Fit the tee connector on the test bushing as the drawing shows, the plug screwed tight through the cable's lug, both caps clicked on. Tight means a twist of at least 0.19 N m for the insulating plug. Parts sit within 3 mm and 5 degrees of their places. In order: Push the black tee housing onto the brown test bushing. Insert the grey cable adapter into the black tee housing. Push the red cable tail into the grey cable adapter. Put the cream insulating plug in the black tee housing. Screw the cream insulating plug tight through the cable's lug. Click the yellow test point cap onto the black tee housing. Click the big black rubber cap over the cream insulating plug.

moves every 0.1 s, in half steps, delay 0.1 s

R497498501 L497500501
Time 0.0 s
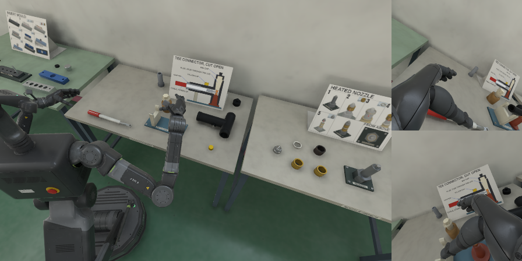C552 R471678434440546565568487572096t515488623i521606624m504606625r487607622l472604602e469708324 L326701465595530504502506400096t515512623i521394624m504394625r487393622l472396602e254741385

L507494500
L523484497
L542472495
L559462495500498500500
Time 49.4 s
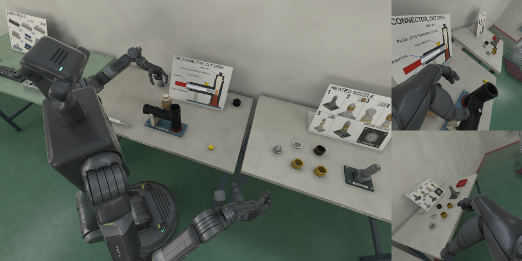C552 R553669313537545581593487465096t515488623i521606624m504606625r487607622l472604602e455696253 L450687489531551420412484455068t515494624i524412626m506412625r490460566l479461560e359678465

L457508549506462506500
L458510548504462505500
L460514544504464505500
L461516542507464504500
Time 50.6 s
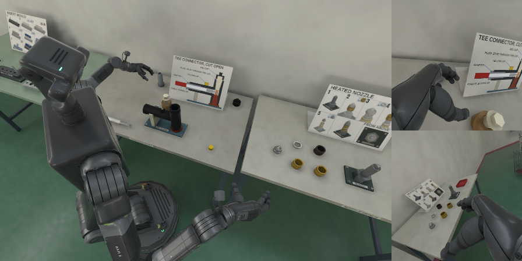C552 R553669313537545581593487465096t515488623i521606624m504606625r487607622l472604602e455696253 L429700520574563474477487404068t515494624i524412626m506412625r490460566l479461560e341684448

L495546544508462502500
L498550543508462502500
L500552544505462503500
L503554546505462503500
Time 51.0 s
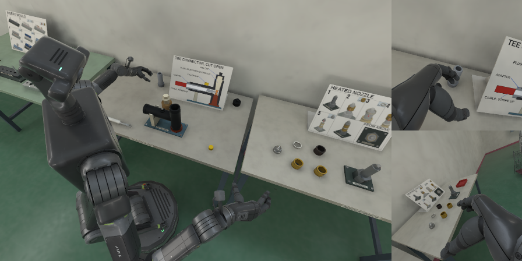C552 R553669313537545581593487465096t515488623i521606624m504606625r487607622l472604602e455696253 L427710530577564498504492400068t515494624i524412626m506412625r490460566l479461560e345691444

L505556547506460501500
L508560546506460501500
L510558543505464503500
L512554539505468503500
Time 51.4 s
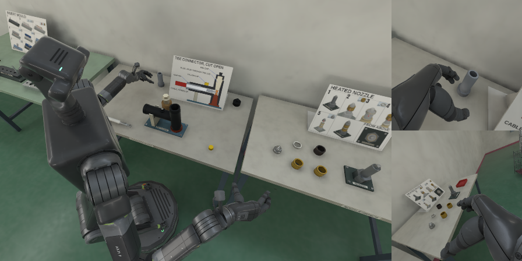C552 R553669313537545581593487465096t515488623i521606624m504606625r487607622l472604602e455696253 L428722541573564522532495405068t515494624i524412626m506412625r490460566l479461560e360701440

L510548534505472503500
L511542529503476502500
L509528521503482502500
L506514510502490501500
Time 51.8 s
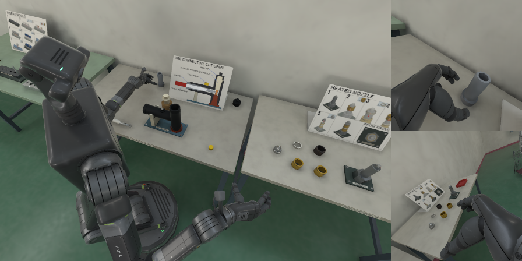C552 R553669313537545581593487465096t515488623i521606624m504606625r487607622l472604602e455696253 L429732549567564538550499413068t515494624i524412626m506412625r490460566l479461560e377707437

hold
hold
L509510505
L519518511
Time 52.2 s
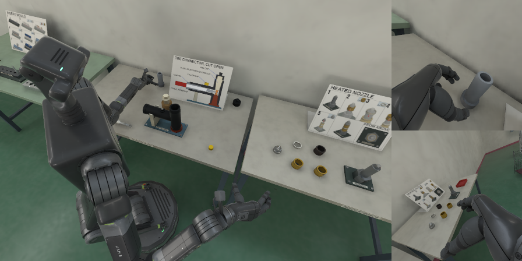C552 R553669313537545581593487465096t515488623i521606624m504606625r487607622l472604602e455696253 L430734550565564541554500416068t515494624i524412626m506412625r490460566l479461560e381708437

L529526517
L530528520
L528528519
L524522514
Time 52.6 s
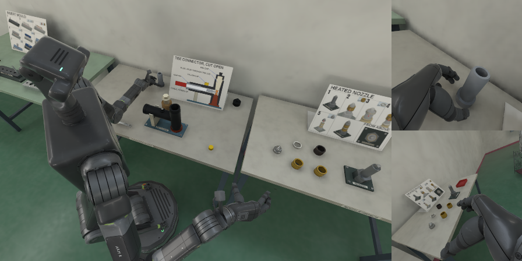C552 R553669313537545581593487465096t515488623i521606624m504606625r487607622l472604602e455696253 L435739553565564541554500416068t515494624i524412626m506412625r490460566l479461560e387706440

L521518512
L516514509
L509508505
L503502502
